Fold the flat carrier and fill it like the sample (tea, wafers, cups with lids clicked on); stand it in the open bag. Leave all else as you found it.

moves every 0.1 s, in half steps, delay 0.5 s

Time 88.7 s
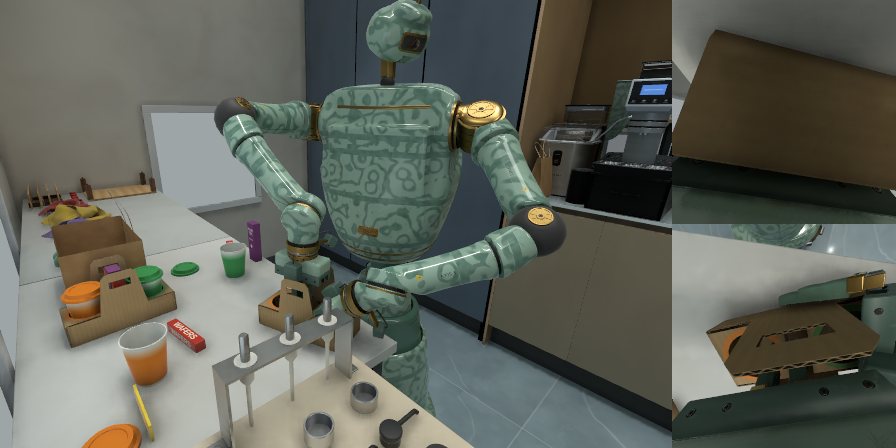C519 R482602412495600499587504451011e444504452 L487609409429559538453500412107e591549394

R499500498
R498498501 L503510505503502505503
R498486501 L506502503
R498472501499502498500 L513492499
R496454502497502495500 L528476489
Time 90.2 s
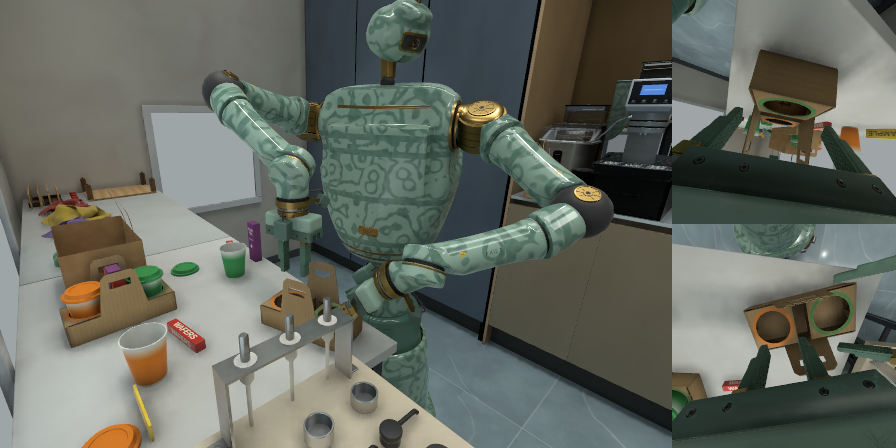C519 R478577414500600498586499450040e436489459 L504595400433565537452500412110e607539391

L505498497497500495500
hold
hold
hold
hold
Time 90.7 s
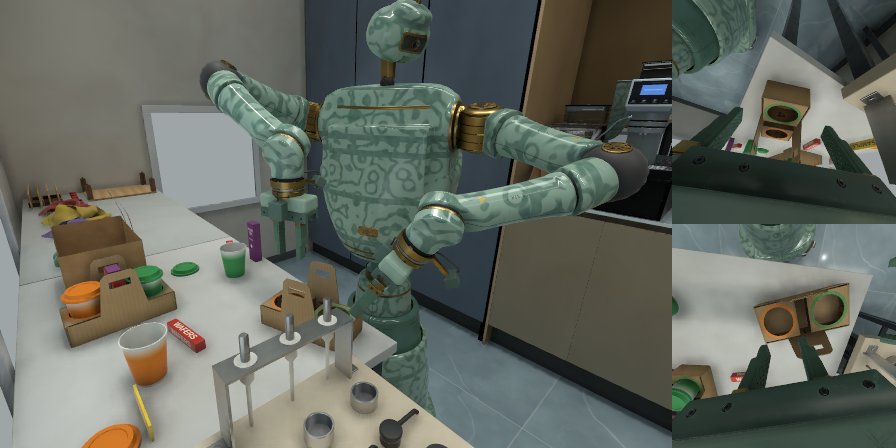C519 R477570415501600500586499450040e434484463 L518586393454585526451500413110e612521387

L500498500
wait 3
B501503498
B503514494
B505528488
B508540483
B510548480
B511551478
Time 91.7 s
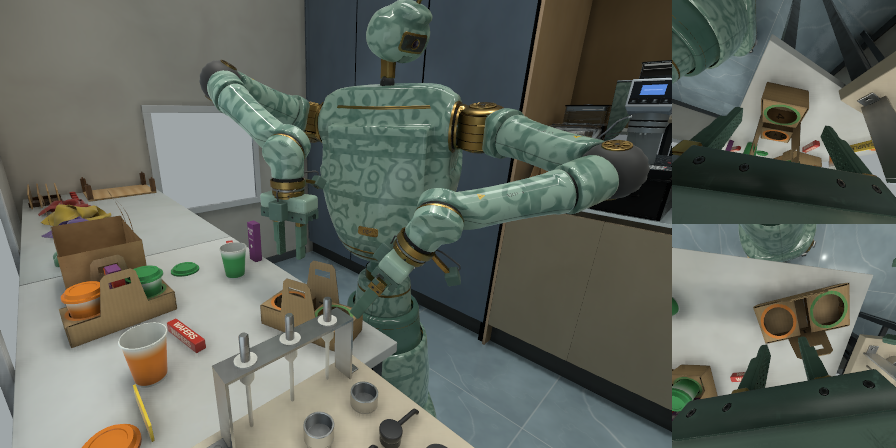C519 R477570414501600500586499450040e434484463 L519586393455585526451500413110e612520387

B510549478
B509542481
B506532486
B503517493
hold
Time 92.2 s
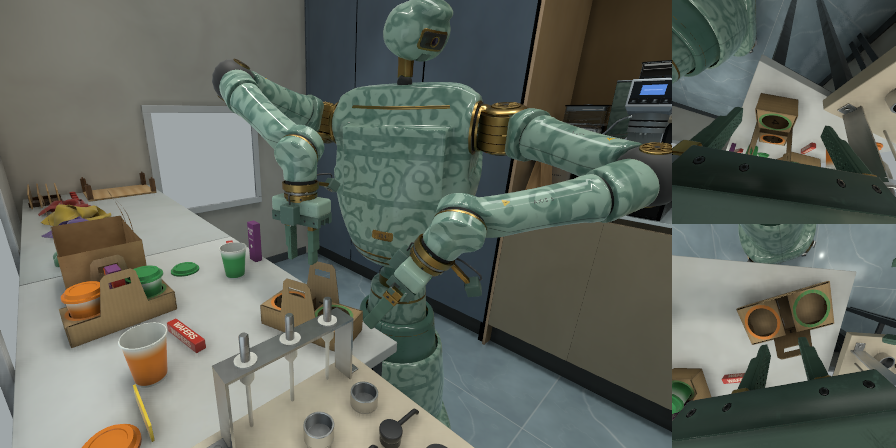C519 R485570407501600500584499446040e444484457 L526586383456585528447500415110e618520373

R497498506
hold
hold
hold
hold
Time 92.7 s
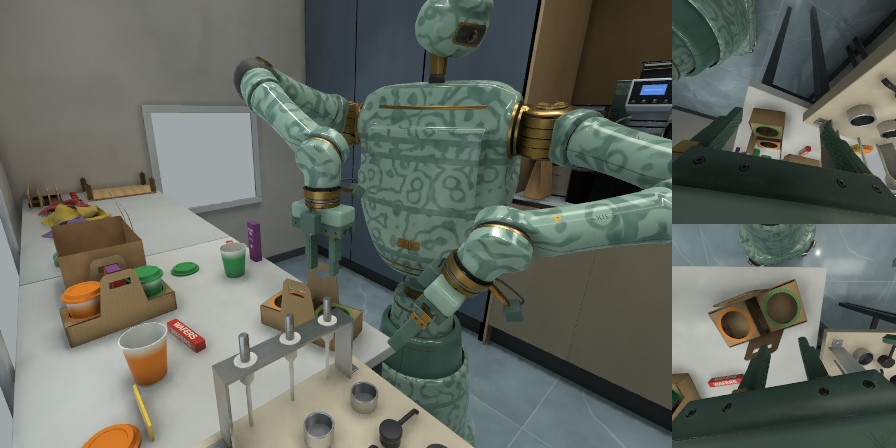C519 R495570396500600500581500441040e457484450 L534586370458585531442500419110e625520355

hold
hold
hold
R493500513500494500500
R483500532500488500504
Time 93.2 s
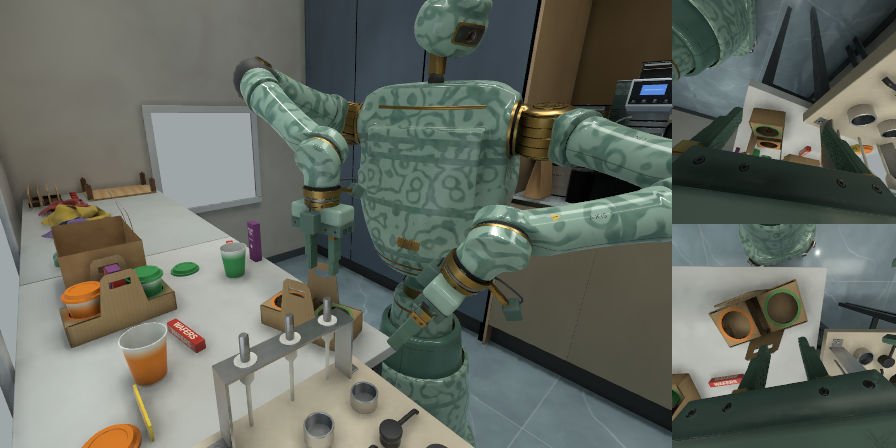C519 R494570397501600500581499441040e456484450 L533586371458585530442500419110e625520355

R468500559500478500500
R457502583500470500500
R446502601500462500500
R440504611500458500504
R438504615503456501500
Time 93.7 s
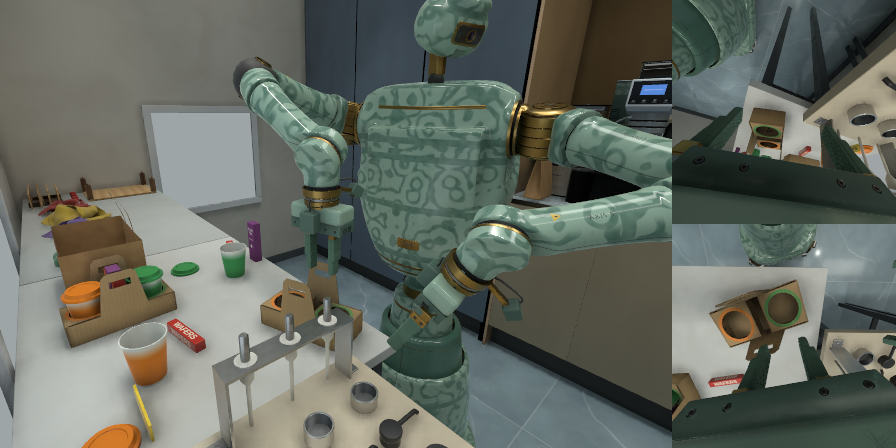C519 R494570398501600500582499442040e456484451 L533586371458585530442500419110e625520355

R439502616503456501500
R439502616503456501500e460548650
R439504616503456501504e474562663
R437506617503456501500e496564667
R438506615503456501500e520568669
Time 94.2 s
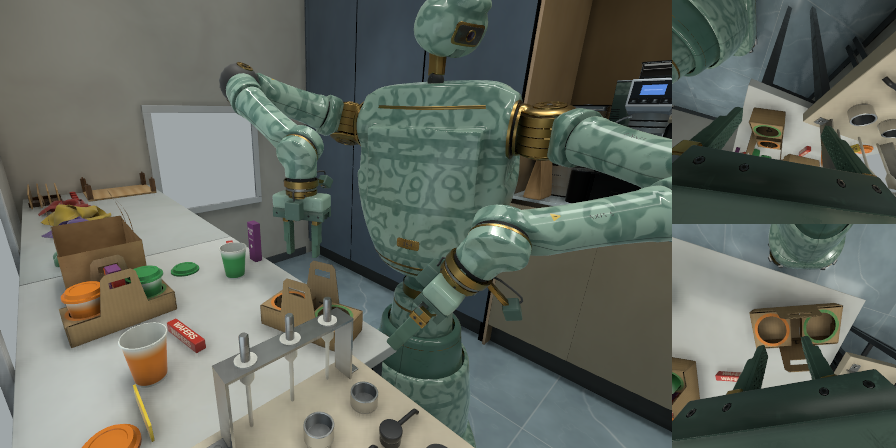C519 R482571420501600499595499468048e441485472 L533586371458585530442500419110e625520355

R438504615503456501500
R437504617503456501500
R437502617503458501500
R439504616503458501500
R441504608503458501500
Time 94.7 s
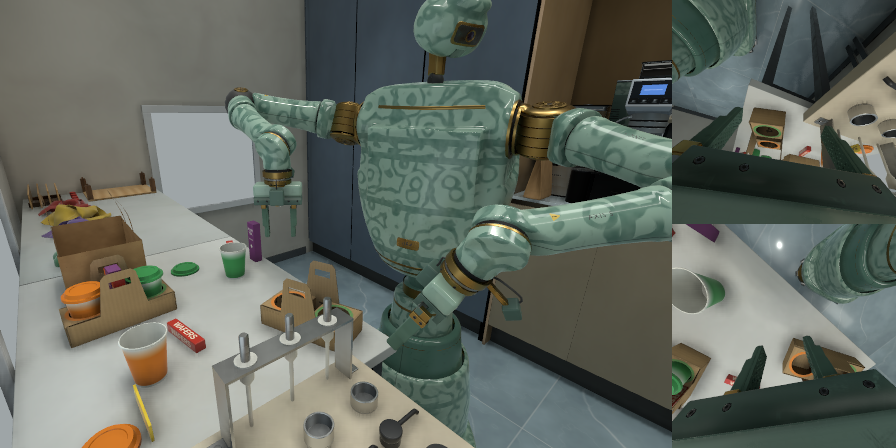C519 R465572451501600499600499509052e433497513 L533586371458585530442500419110e625521355

R449504594503464501500e580546566
R464502570503474501500e557532541
R477502545503484501500e534516525
R488500523503492501500
hold
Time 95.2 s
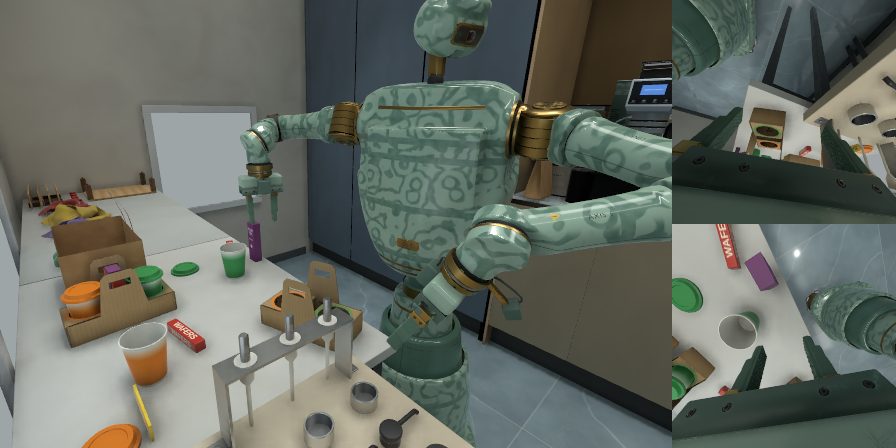C519 R448573481501600499588500547052e452515553 L533586371458585530442500419110e625521355

hold
hold
hold
R493514504
R490530508498502501500
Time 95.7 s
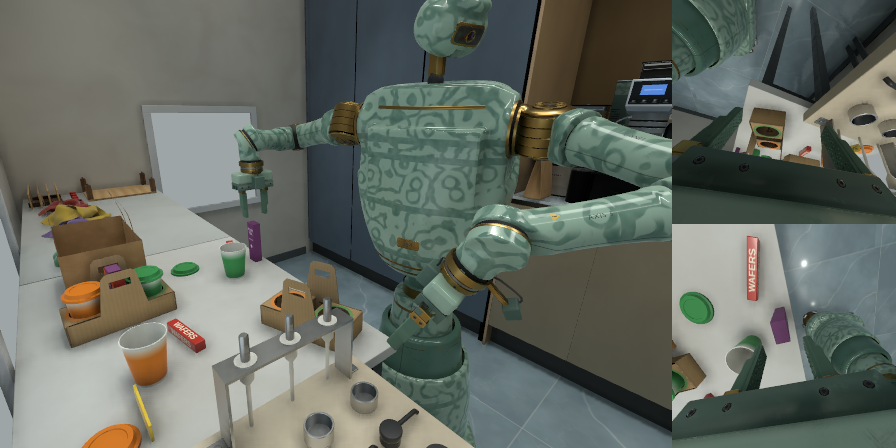C519 R440574497500600500576500565052e466522564 L533586371458585530442500419110e625520355

R490542508
R492546507e506518499
R496544505e503514496
R500534500
R501518502
R501506502
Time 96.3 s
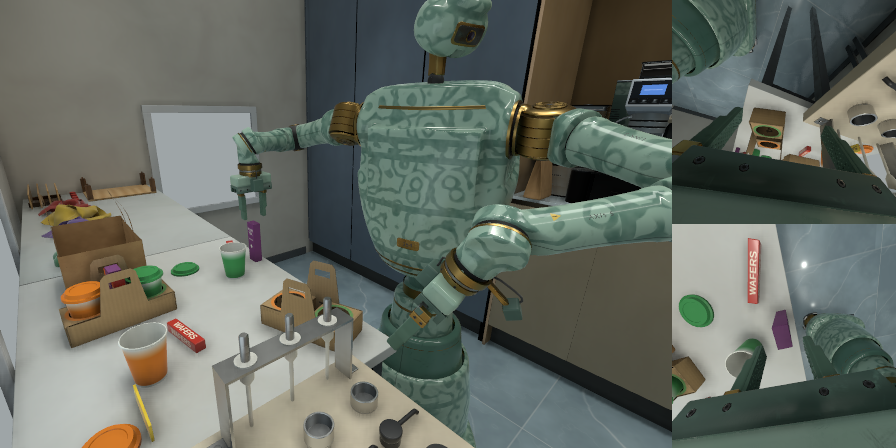C519 R439577498500600500576500565052e466523564 L533586371458585530442500419110e625520355

hold
R502498499500500500478
hold
R500500500
hold
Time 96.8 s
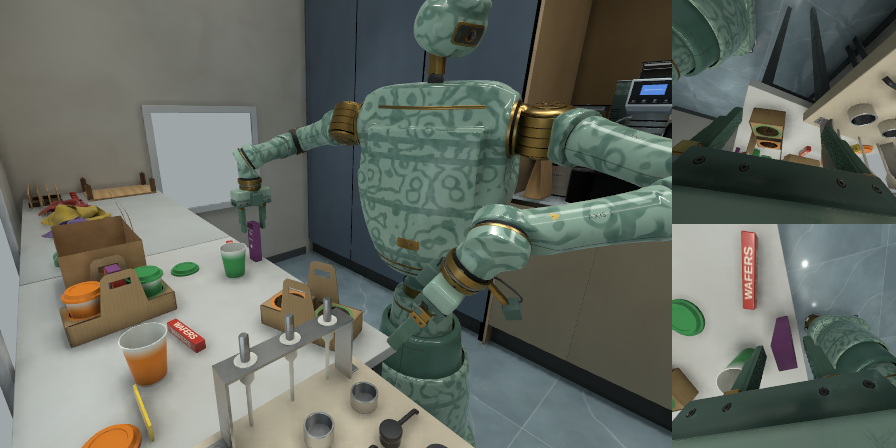C519 R437587498500600500577500564052e467525564 L533586371458585530442500419110e625520355

hold
R500498500
hold
hold
hold
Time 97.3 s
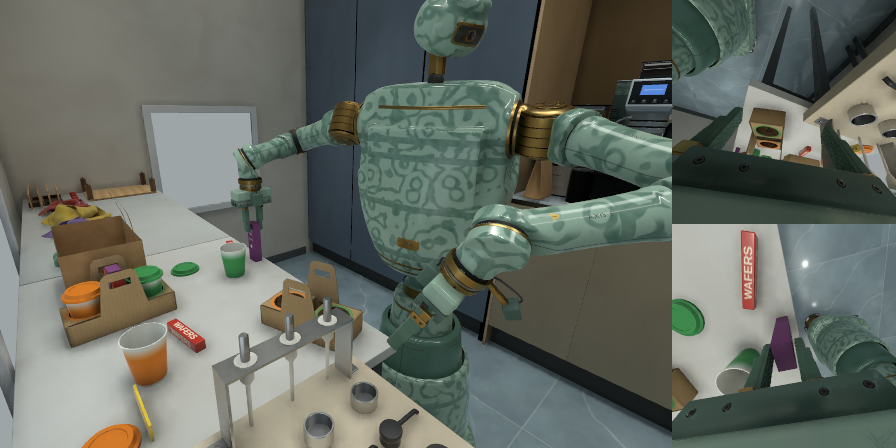C519 R438587498500600500577500564030e467525564 L533586371458585530442500419110e625520355

R500500500500500500497
hold
R500500500500500500497
hold
R501498502500500500497
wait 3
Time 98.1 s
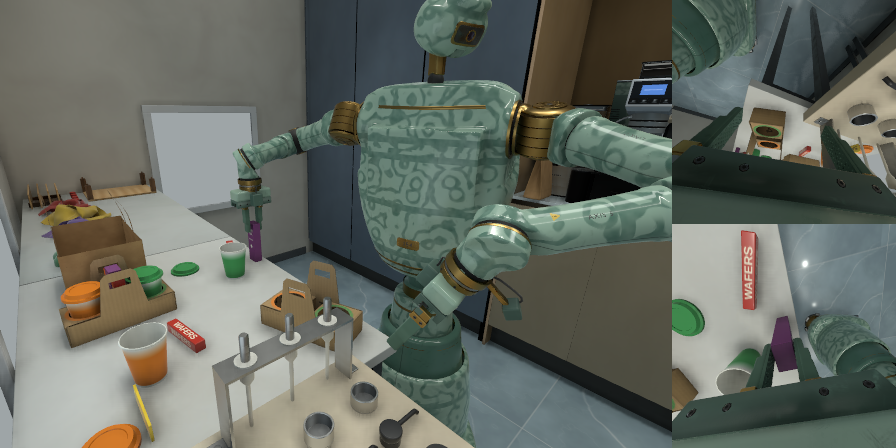C519 R437587498500600500577500564027e467525564 L533586371458585530442500419110e625520355

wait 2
R500484500
R501466497
R504442491500504500500
R507422480500510500500e479472491
R515408457500520500500e459464475
R522410433500530500500e437454457
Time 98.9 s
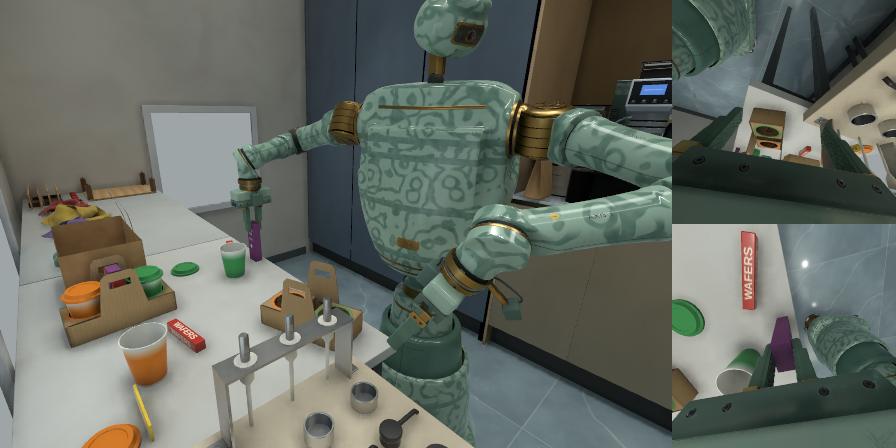C519 R437587498500600500577500564024e467525564 L533586371458585530442500419110e625520355

R533436406500542500500e418450431
R542470385500550500500
R544490377500554500500
R545498375500558500500
R545500375498558501500
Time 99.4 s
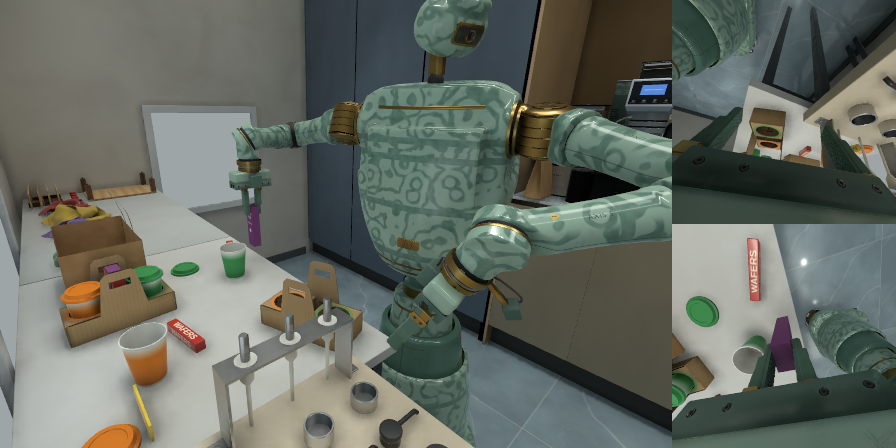C519 R439570494500600499581501558024e462519562 L533586371458585530442500419110e625520355

R548500375498558501500e451454353
R548500375497558499500
R545500375497556499500
R546500376498554501500
R550502383498550501500
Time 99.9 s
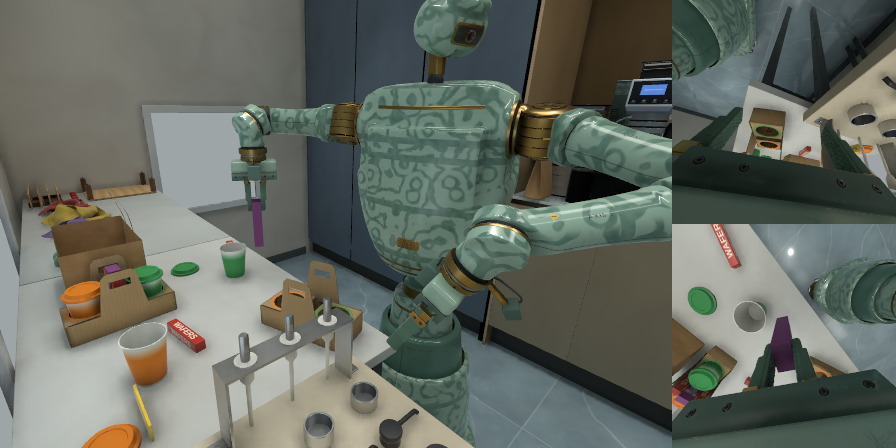C519 R449561465499600501599500516024e440506536 L533586371458585530442500419110e625520355

R562510406496534500500
R574518432496516500500
R578522447498506501500
R575524454
R560518464
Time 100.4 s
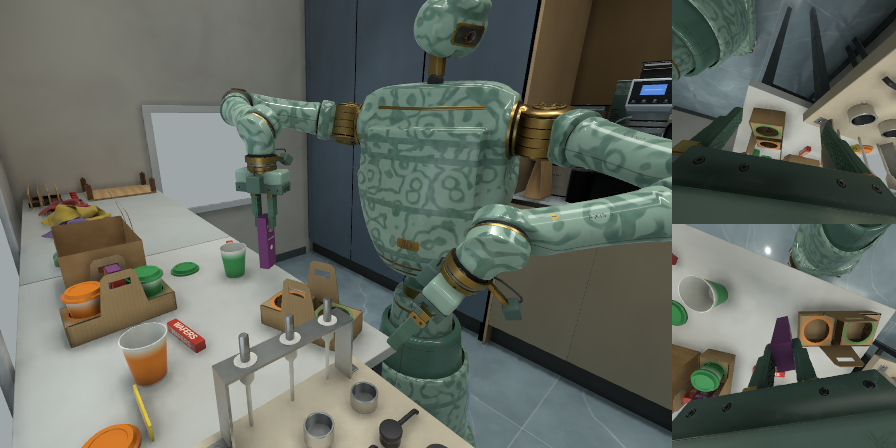C519 R462561432500600501594501465024e433495496 L533586371458585530442500419110e625521355

R539510476497500499500
R519506489
hold
hold
hold
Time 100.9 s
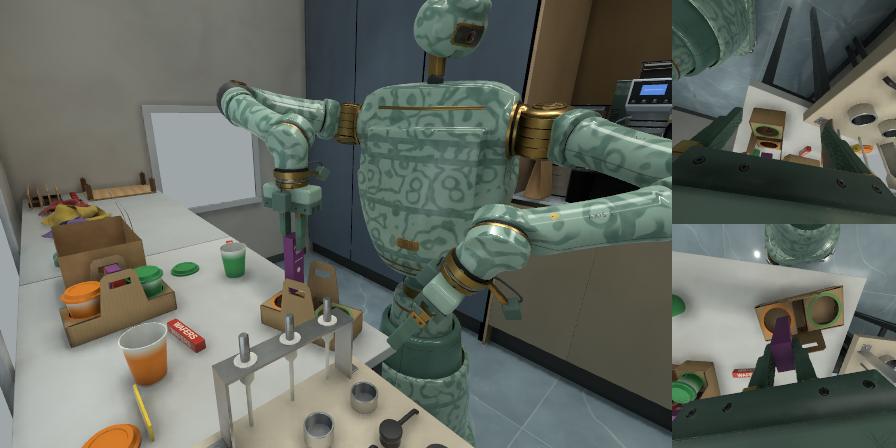C519 R481566413500600501587501450024e440494469 L533586371458585530442500419110e625521355

hold
R503506501
R505514502498500501500
R507520501
R508518502
R505510502
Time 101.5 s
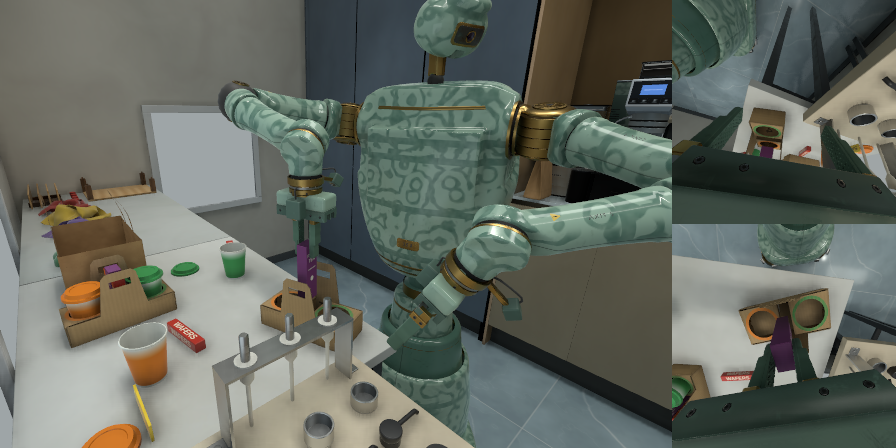C519 R486568410500600500587500450024e443494464 L533586371458585530442500419110e625521355

R503504501
R500504500
R500506500
R501510502
R501514502
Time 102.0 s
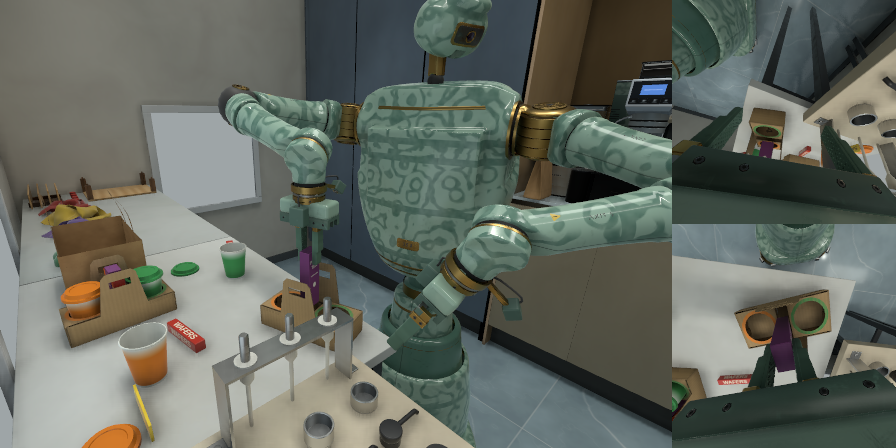C519 R487572410499600500587500450024e443497463 L533586371458585530442500419110e625521355

R501512502
R500508500
R500504500
hold
hold
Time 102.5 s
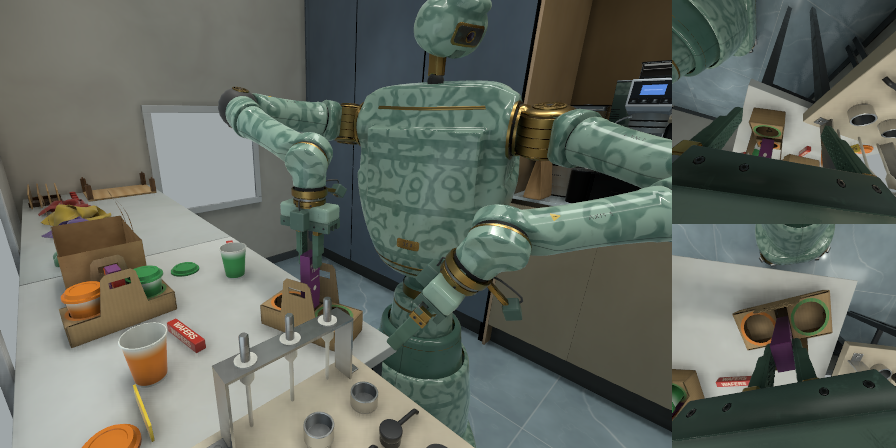C519 R487574410499600499587500450024e443498462 L533586371458585530442500419110e625521355

R501510502
R501522502
R501532502
R500534500
R500528500
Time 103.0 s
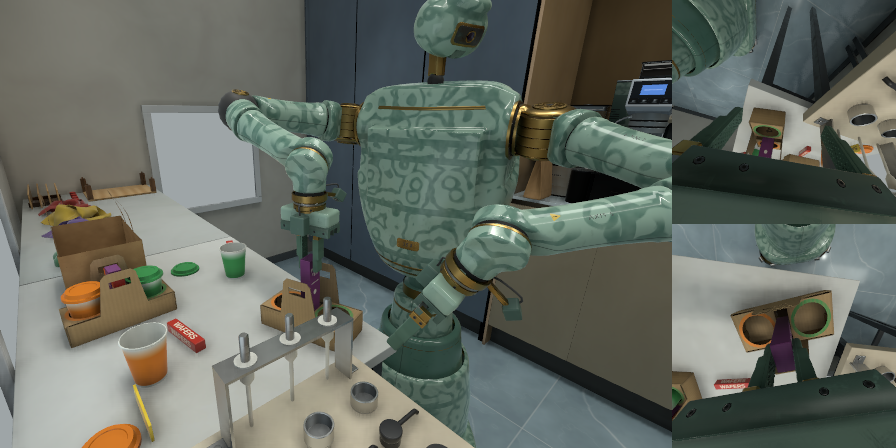C519 R487576410499600500587500450024e443499462 L533586371458585530442500419110e625521355

R501520502
R501514502
R501510502
R501506502
hold
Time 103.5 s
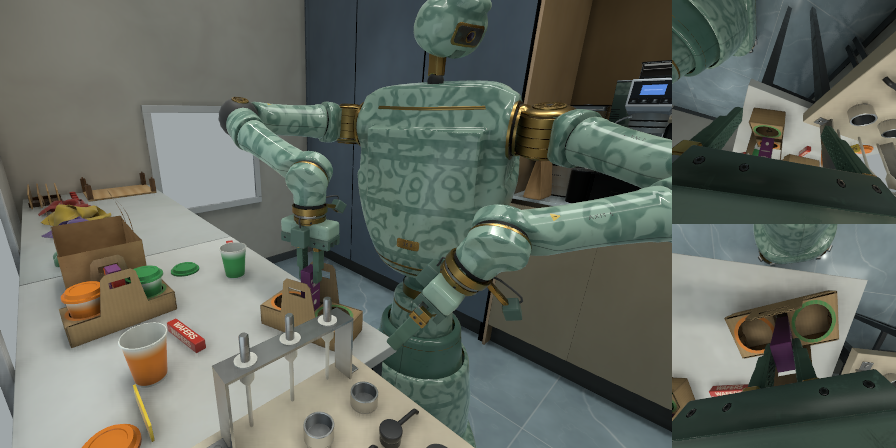C519 R487583410499600500587500450024e443503461 L533586371458585530442500419110e625521355

hold
R500498500
hold
hold
R500500500
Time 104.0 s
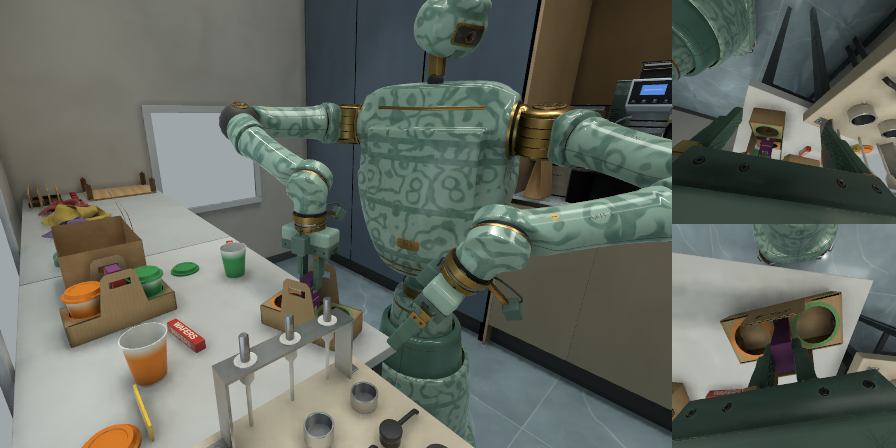C519 R487586410499600500587500450024e443506461 L533586371458585530442500419110e625521355

R500504500
R501508502
R501498502
hold
hold
R500500500
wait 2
R501500502500500500515
hold
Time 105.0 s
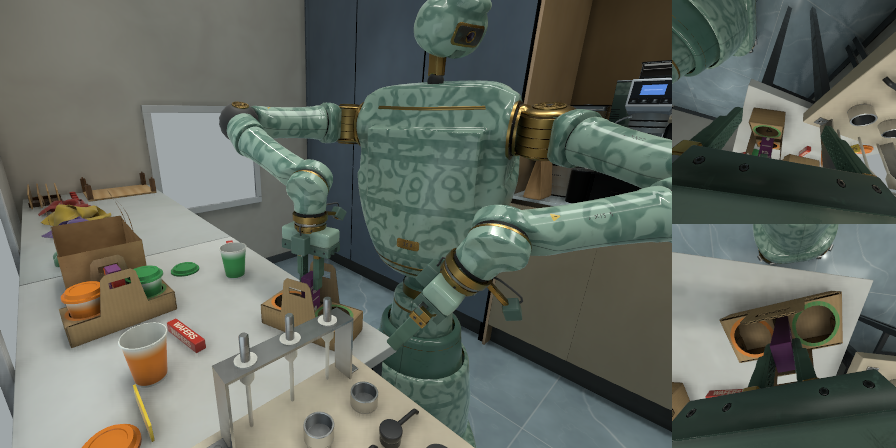C519 R487586410499600500587500450024e443506461 L533586371458585530442500419110e625521355

hold
R500498500
hold
hold
hold
hold
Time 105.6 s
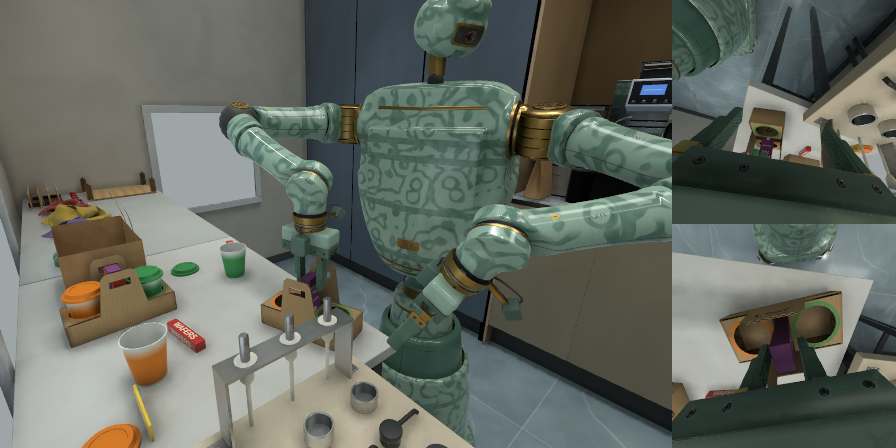C519 R487586410499600500587500450039e443506461 L533586371458585530442500419110e625521355

R501484502
R499464503
R492440511500498500500
R481426527500494500504
R459434557500486500500
R438454587500478500500
R426472605502472499500
R422484612502472499504
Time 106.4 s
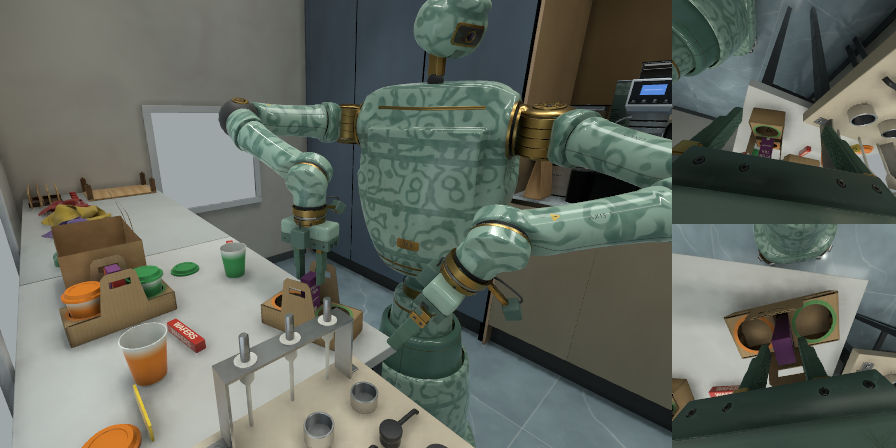C519 R487581410499600499587500450039e443504461 L533586371458585530442500419110e625521355

R422492612503472501500
R421496610503472501500
R421500613503470501500
R422500614503470501504
R423500613503472501500
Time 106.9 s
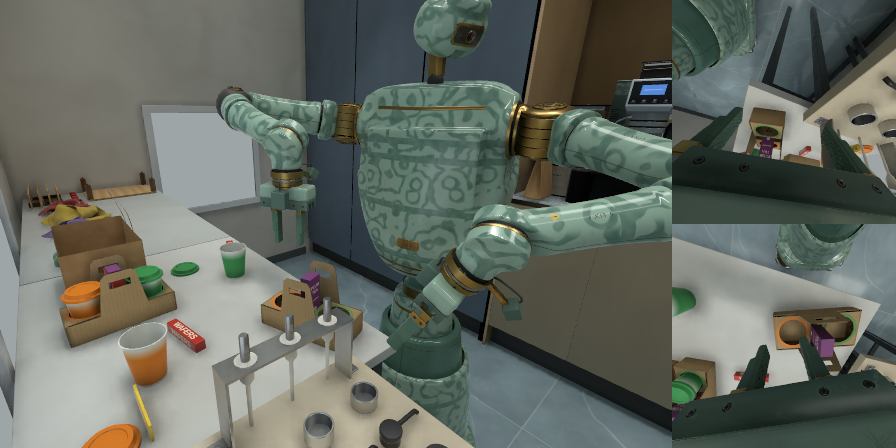C519 R473568430500600498594499467047e435496485 L533586371458585530442500419110e625521355

R421502613503472501500
R420504611503472501500
R421506613503472501500
R422516612503472501500e569534579
R426530610503472501500e561534560
